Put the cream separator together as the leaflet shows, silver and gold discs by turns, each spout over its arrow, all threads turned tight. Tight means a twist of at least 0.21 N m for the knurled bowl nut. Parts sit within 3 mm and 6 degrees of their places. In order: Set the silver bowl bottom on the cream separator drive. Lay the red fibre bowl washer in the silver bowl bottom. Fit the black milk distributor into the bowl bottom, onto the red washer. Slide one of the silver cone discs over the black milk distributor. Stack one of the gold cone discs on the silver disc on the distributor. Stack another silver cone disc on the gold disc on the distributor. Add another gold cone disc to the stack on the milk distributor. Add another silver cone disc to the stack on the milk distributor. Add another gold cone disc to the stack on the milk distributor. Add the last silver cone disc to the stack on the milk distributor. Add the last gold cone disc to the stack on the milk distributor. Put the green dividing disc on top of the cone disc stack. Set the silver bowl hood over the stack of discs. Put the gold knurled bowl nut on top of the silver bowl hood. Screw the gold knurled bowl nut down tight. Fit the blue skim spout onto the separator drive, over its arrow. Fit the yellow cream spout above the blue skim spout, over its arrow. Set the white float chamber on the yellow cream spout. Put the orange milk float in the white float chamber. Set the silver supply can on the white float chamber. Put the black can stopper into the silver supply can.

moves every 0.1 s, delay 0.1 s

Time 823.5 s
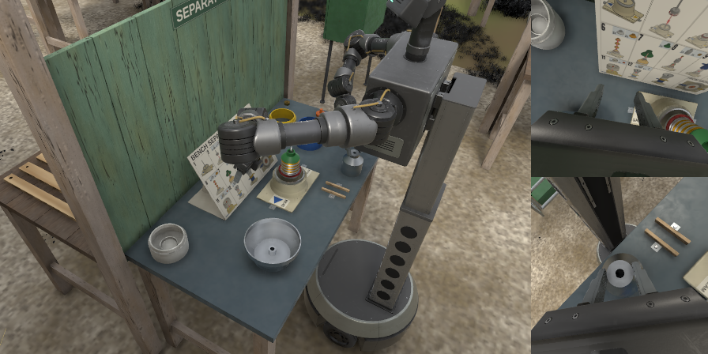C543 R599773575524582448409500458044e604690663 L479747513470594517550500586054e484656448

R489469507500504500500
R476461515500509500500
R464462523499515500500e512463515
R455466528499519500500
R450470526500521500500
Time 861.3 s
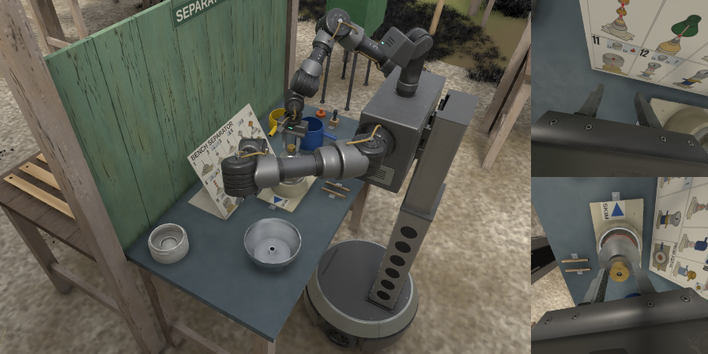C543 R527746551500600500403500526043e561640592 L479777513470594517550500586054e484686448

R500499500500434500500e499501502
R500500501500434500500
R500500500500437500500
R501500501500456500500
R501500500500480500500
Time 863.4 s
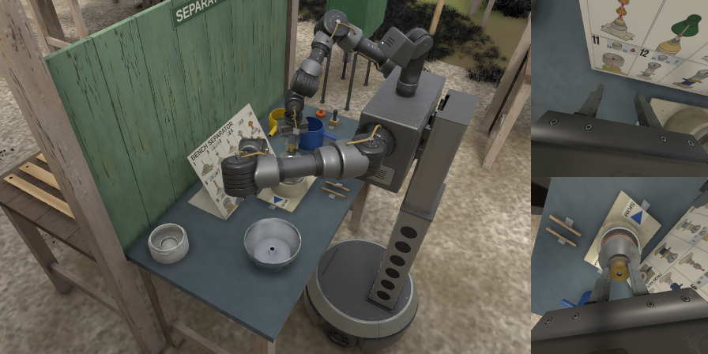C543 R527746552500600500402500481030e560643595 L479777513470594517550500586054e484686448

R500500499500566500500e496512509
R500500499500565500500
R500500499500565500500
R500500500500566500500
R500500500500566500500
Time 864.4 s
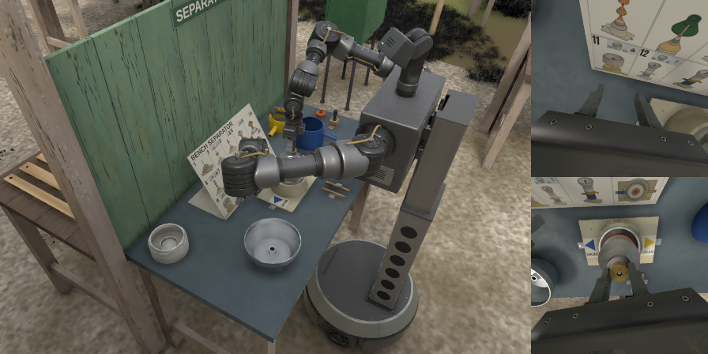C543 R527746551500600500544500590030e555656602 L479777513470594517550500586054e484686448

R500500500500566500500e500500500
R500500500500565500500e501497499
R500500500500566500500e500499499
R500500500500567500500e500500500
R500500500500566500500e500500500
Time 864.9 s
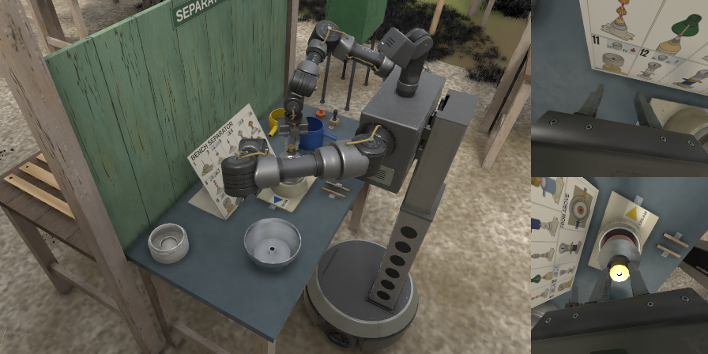C543 R527746551500600500600500501030e555656602 L479777513470594517550500586054e484686448

R500500500500565500500
R500500500500565500500e500499500
R500500500500566500500
R500500500500566500500e499505502
R500500500500556500500
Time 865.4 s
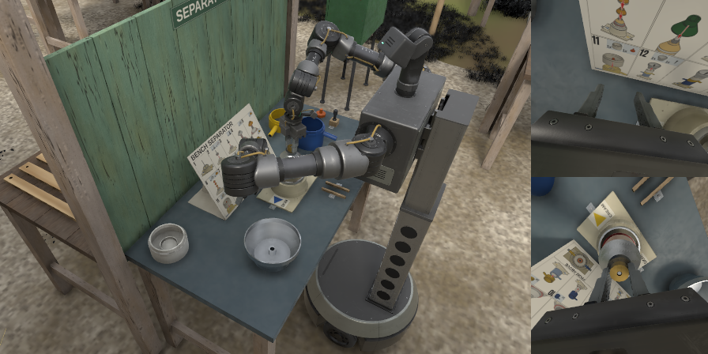C543 R527746551500600500546500411030e555656602 L479777513470594517551500586054e484685448

R500500500500532500500
R500500500500511500500
hold
hold
R500500500500500500513
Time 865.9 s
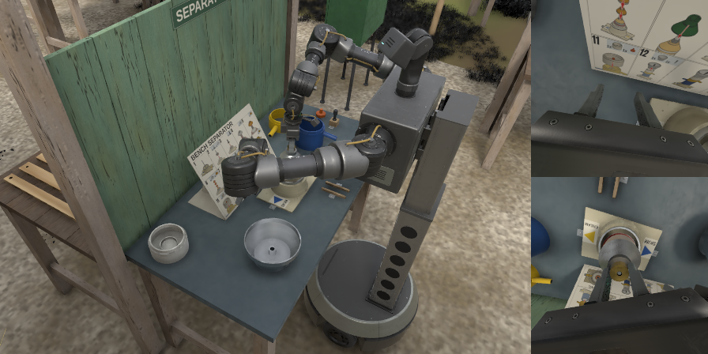C543 R527746552500600500497500400030e555659603 L479777513470594517551500586054e484686448

hold
hold
hold
R501500500500497500500
R501500500500477500500
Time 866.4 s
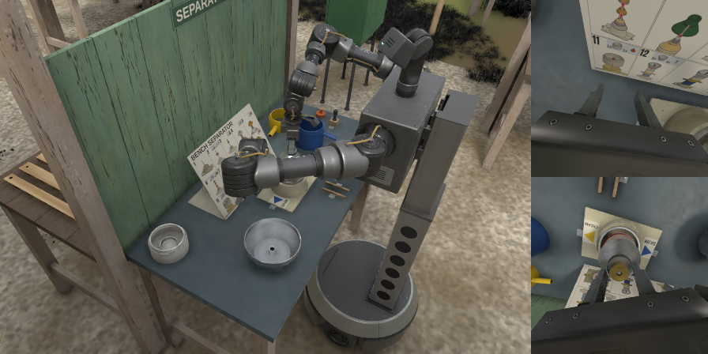C543 R527746551500600500497500400043e555659603 L479777513470594517550500586054e484686448

R500500500500454500500
R500499500500439500500e504485495
R500499500500435500500
R501499500500435500500
R501500500500435500500e504485493
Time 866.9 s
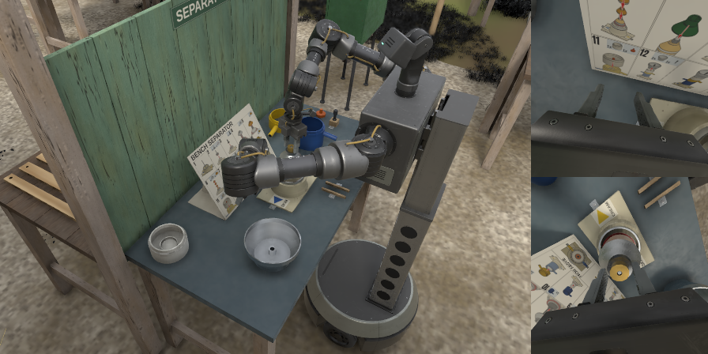C543 R527746551500600500572500431043e556654602 L479777513470594517550500586054e484686448

R500500500500435500500
R500500500500434500500
R500500500500434500500e505486492
R500500500500434500500
R500500500500435500500
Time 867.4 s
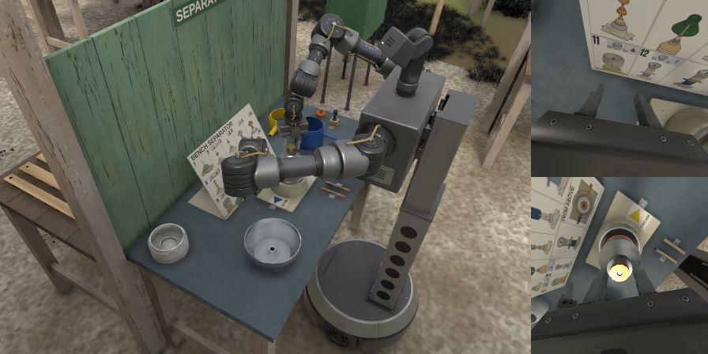C543 R527746551500600500594500533043e558648598 L479777513470594517550500586054e484686448

R501500500500434500500e506485490
R501499501500434500500
R500499500500434501500
R500499500499435500500e503495496
R500500500500434500500e501499500
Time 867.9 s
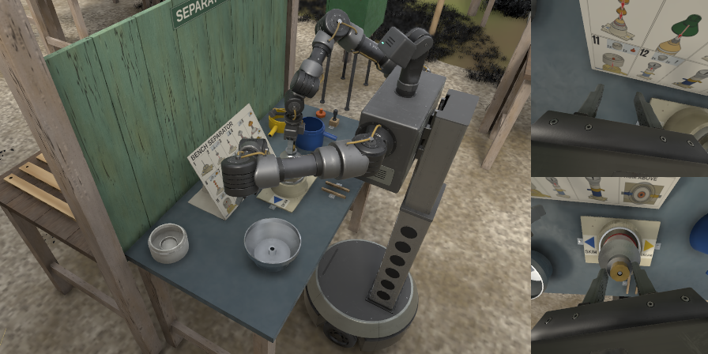C543 R527746551500600500512500599043e560641593 L479777513470594517550500586054e484686448

R500500501500434500500e500501501
R500500500500435500500e499501502
R500500500500434500500
R500500500500435500500e500501502
R500500500500434500500
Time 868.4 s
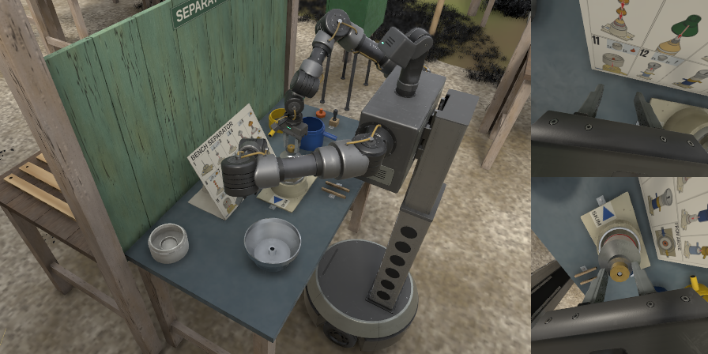C543 R527746551500600500417500555043e561641592 L479777513470594517550500586054e484686448

R500500500500434500500e500501502
R500499501500434500500e500499501
R501500500500434500500e499502503
R501500500500434500500
R500500500500437500500
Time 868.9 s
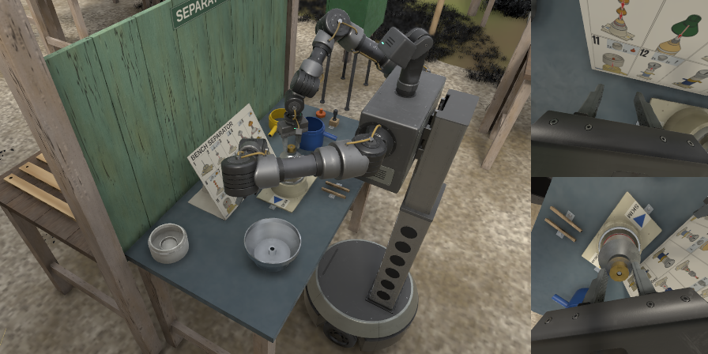C543 R527746551500600500413500450043e561641593 L479777513470594517550500586054e484686448

R500499500500457500500
R500500500500480500500
hold
hold
hold
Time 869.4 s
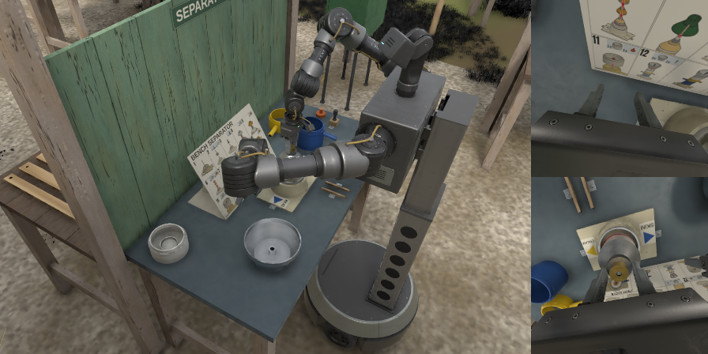C543 R527746551500600500448500415043e562638590 L479777513470594517551500586054e484686448

R501500500500500500460
R501500500500500500460
R500500500500500500460
hold
R500500500500500500469
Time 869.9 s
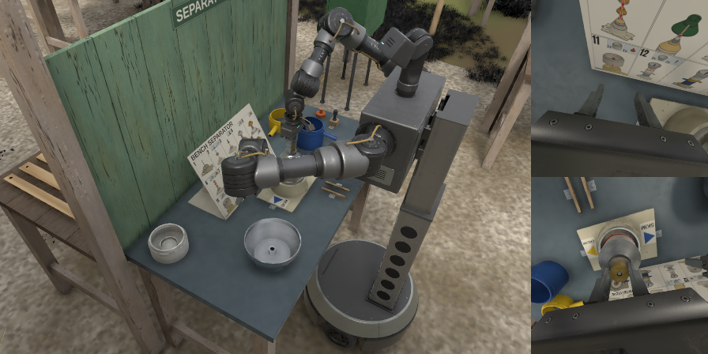C543 R527746551500600500448500415031e562638590 L479777513470594517551500586054e484686448

hold
R500500500500511500500
R500500500500535500500
R500500500500555500500
R500500500500564500500
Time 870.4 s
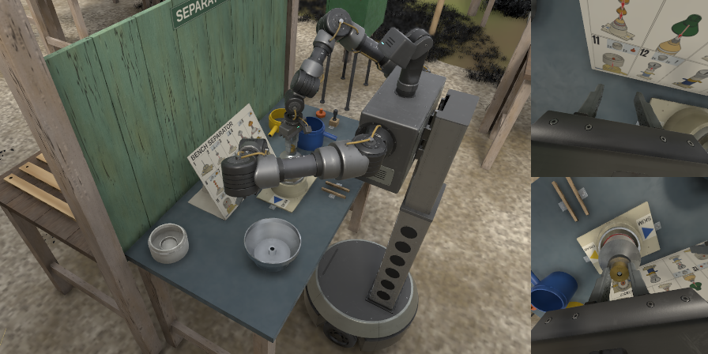C543 R527746551500600500426500433030e561640592 L479777513470594517550500586054e484686448

R500500500500566500500
R500500500500566500500
R500500500500566500500e495512509
R500500500500566500500
R500500500500567500500
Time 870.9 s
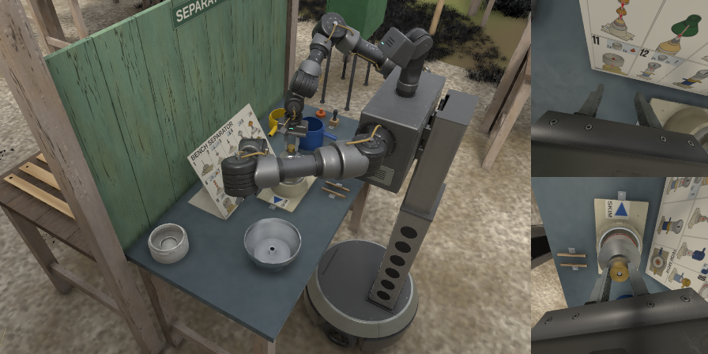C543 R527746551500600500406500535030e558646597 L479777513470594517550500586054e484686448

R500500500500566500500
R500500500500565500500
R500500500500565500500e496513507
R500500500500566500500
R500500500500566500500
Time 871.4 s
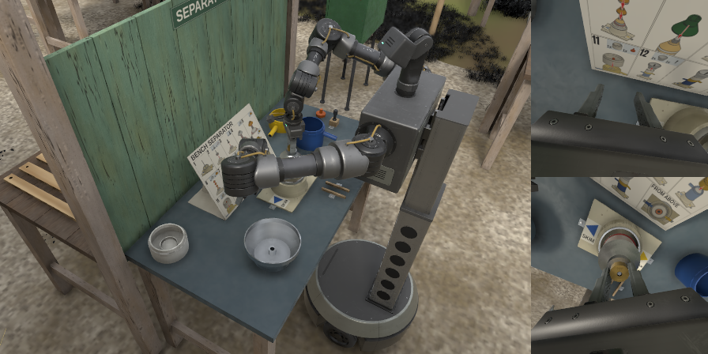C543 R527746552500600500490500600030e556653601 L479777513470594517550500586054e484686448

R500500500500565500500e499505503
R500500500500566500500e500501501
R500500500500566500500e501498500
R500500500500566500500e500500500
R500500500500566500500e500500500
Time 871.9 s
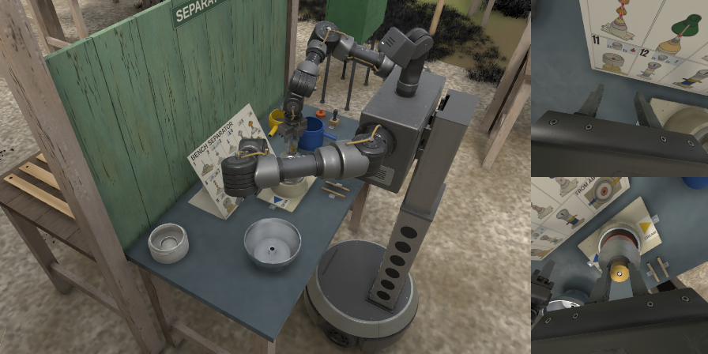C543 R527746552500600500585500553030e555656602 L479777513470594517551500586054e484686448

R500500500500566500500e500500500
R500500500500566500500e500501500
R500500500500565500500e501497499
R500500500500566500500
R500500500500566500500e500499499
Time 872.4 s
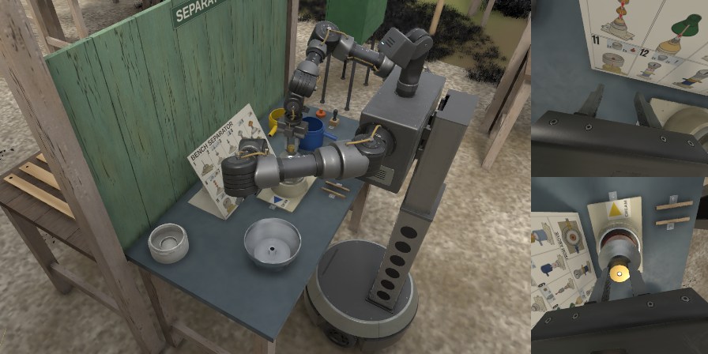C543 R527746552500600500586500448030e555656602 L479777513470594517551500586054e484686448

R500500500500566500500e500500500
R500500500500566500500
R500500500500555500500
R500500500500532500500
hold
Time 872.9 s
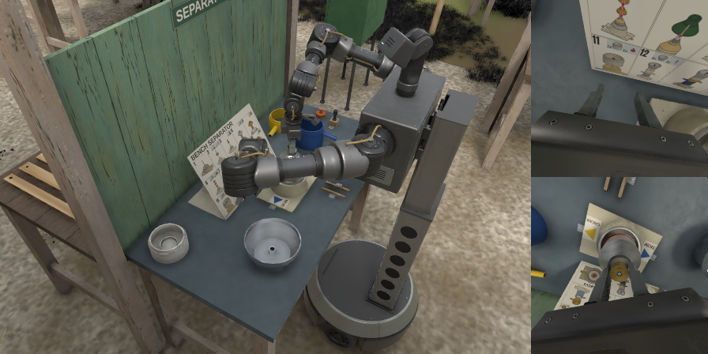C543 R527746551500600500503500400031e555658603 L479777513470594517550500586054e484686448

R500500500500504500500
hold
hold
R500500500500501500512
hold
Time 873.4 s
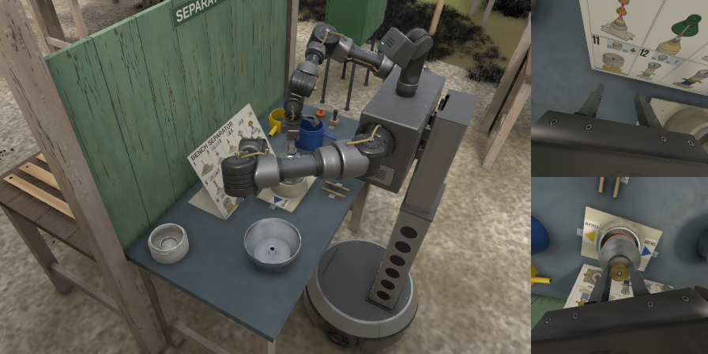C543 R527746552500600500498500400031e555659603 L479777513470594517550500586054e484686448

hold
hold
R501500500500499500500
R501499500500483500500
R500499500500464500500
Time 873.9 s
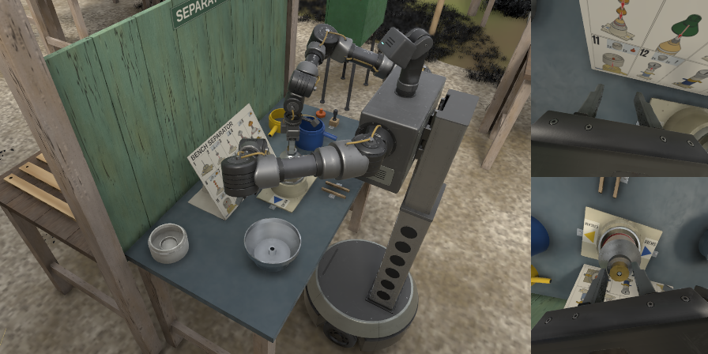C543 R527747551500600500500500400043e555659603 L479777513470594517551500586054e484686448

R500499500500452500500e503488495
R500500500500448500500
R501499500500448500500
R500499500500451500500
R500499500500466500500e503490496
